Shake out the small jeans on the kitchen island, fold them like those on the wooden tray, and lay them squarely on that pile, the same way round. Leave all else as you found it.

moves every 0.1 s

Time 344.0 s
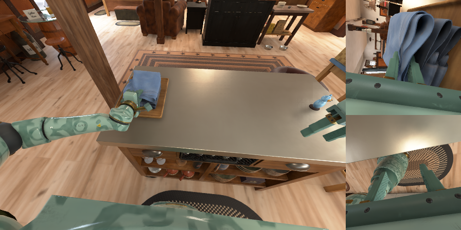C552 R606588298483598502598518491066e638542228 L459608371513527595492596474017e389576288 E506552

L499505497499499497500
hold
hold
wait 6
L500502498
L500502497499499499500e498496501
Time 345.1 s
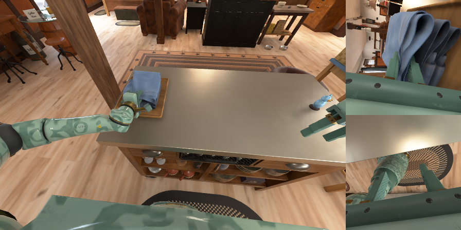C552 R606588298483598502598518491066e638542228 L459609370513527595494596474017e389577287 E506552

L499502495499499498500e498496500
L499502494
L499502495499500499500
L500502496
hold
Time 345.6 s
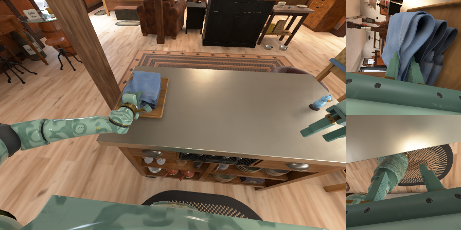C552 R606588298483598502598518491066e638542228 L458609369513527595495596473017e388577287 E506552

hold
hold
L500500498499500499510
L500499499500500499515
L500499499
L500500499499500500511
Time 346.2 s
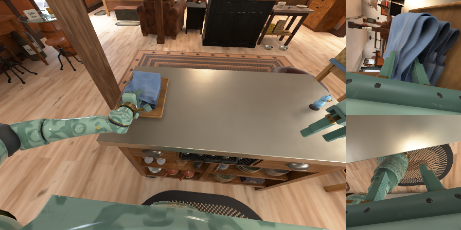C552 R606588298483598502598518491066e638542228 L459608369513526596496597474031e388577287 E506552

L500498500
L500499500498500500510
L500498500
L500500500
L500500500
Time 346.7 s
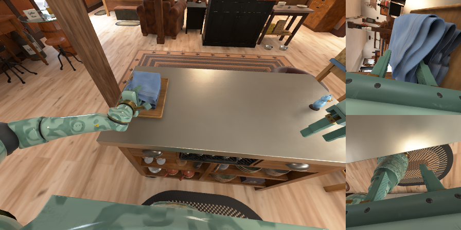C552 R606588298483598502598518491066e638542228 L459606369513527595496596473050e388576287 E506552

L500500499
L499501496
L498501492
L498501490
L498502489
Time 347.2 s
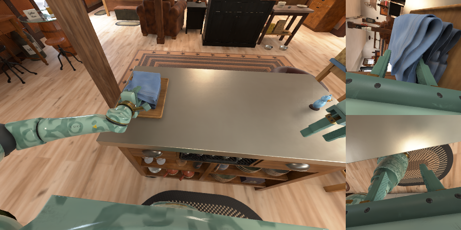C552 R606588298483598502598518491066e638542228 L458605367513527595496596473050e387576286 E506552

L498502489
L498502489
L498502487
L498501485
L497501484
